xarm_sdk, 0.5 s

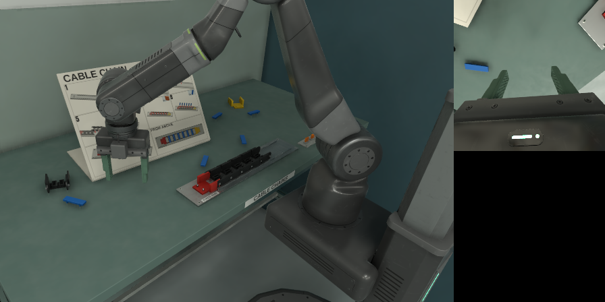R 392 399 91, 0 -1 -100, -66 -75 1, 76. Base. Camera -262 686 593, 63 -59 -52, -65 -76 8
arm.set_servo_cartesian([392.0, 398.9, 91.4, 179.5, -0.3, -41.3])
arm.set_gripper_position(586)
base.move(0.0, 0.0, 0.0)

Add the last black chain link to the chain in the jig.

arm.set_servo_cartesian([510.2, 487.0, 79.7, 180.1, -0.1, -27.6])
base.move(-0.1, 0.1, 0.0)
